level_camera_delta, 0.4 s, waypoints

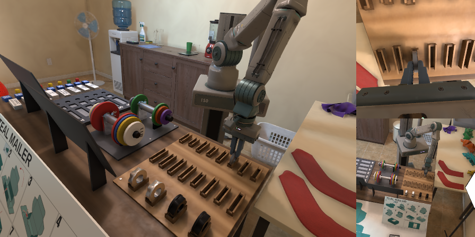R 230 417 564, 1 100 1, -77 0 64, 10. Base. Camera 471, 3 47 88, 100 -7 0

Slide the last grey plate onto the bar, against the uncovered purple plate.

R475456520500500500490 B500500500
